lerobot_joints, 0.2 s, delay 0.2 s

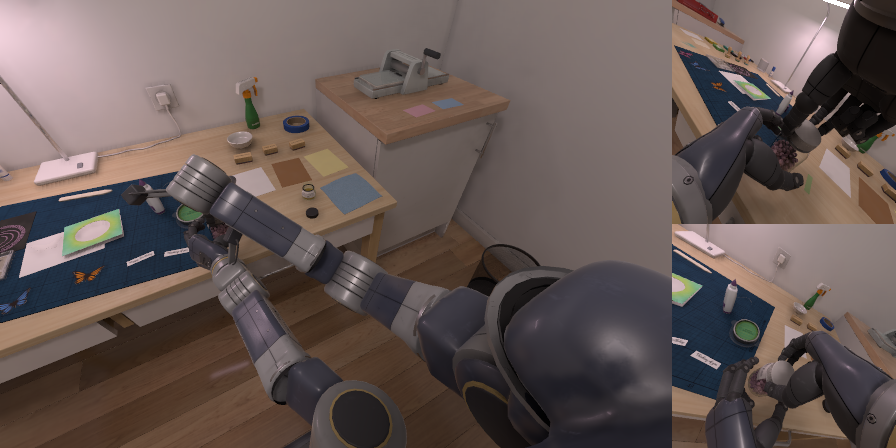R joints -8 55 -33 77 -3 -89 49, 630 2 134, 19 7 -98, 97 -19 17, 36, tips 25 21 124, 22 71 125, 5 72 125, -10 43 56, -22 41 51. L joints -79 66 106 80 -52 9 57, 632 7 84, 86 -41 -31, -47 -87 -14, 74, tips 16 -2 124, 24 -91 125, 7 -91 125, -10 -41 63, -21 -40 57. Torso joints 454. Camera 105 -38 566, 61 -32 -72, -46 -89 0
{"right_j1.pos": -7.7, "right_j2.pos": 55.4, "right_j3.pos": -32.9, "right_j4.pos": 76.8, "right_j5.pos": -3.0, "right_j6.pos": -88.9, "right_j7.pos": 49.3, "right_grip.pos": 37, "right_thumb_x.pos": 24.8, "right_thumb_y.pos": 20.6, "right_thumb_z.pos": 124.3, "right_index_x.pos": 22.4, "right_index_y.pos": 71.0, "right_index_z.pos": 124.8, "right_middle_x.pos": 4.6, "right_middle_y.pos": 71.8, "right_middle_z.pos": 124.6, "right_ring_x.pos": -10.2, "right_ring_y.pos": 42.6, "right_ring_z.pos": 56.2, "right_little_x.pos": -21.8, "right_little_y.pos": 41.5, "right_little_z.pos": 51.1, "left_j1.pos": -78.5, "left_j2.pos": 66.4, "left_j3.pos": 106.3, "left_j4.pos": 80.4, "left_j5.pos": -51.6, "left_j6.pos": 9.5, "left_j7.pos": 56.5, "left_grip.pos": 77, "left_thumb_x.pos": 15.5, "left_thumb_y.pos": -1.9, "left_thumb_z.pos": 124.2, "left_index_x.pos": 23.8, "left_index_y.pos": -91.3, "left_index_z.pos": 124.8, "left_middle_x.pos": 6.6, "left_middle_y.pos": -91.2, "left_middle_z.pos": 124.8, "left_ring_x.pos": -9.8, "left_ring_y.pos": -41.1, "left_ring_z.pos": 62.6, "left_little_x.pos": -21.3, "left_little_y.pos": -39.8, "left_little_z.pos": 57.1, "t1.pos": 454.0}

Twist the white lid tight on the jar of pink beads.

{"right_j1.pos": -7.7, "right_j2.pos": 55.4, "right_j3.pos": -32.9, "right_j4.pos": 76.8, "right_j5.pos": -3.0, "right_j6.pos": -89.0, "right_j7.pos": 49.4, "right_grip.pos": 23, "right_thumb_x.pos": 17.8, "right_thumb_y.pos": 51.6, "right_thumb_z.pos": 114.3, "right_index_x.pos": 20.9, "right_index_y.pos": 56.6, "right_index_z.pos": 120.8, "right_middle_x.pos": 5.6, "right_middle_y.pos": 55.8, "right_middle_z.pos": 118.5, "right_ring_x.pos": -10.6, "right_ring_y.pos": 42.1, "right_ring_z.pos": 55.7, "right_little_x.pos": -21.0, "right_little_y.pos": 40.6, "right_little_z.pos": 51.7, "left_j1.pos": -79.1, "left_j2.pos": 66.2, "left_j3.pos": 106.2, "left_j4.pos": 81.1, "left_j5.pos": -51.4, "left_j6.pos": 9.2, "left_j7.pos": 56.8, "left_grip.pos": 75, "left_thumb_x.pos": 14.9, "left_thumb_y.pos": -2.4, "left_thumb_z.pos": 124.2, "left_index_x.pos": 23.8, "left_index_y.pos": -90.2, "left_index_z.pos": 125.1, "left_middle_x.pos": 6.6, "left_middle_y.pos": -90.2, "left_middle_z.pos": 124.8, "left_ring_x.pos": -9.8, "left_ring_y.pos": -41.1, "left_ring_z.pos": 65.5, "left_little_x.pos": -21.5, "left_little_y.pos": -38.8, "left_little_z.pos": 59.4, "t1.pos": 454.0}
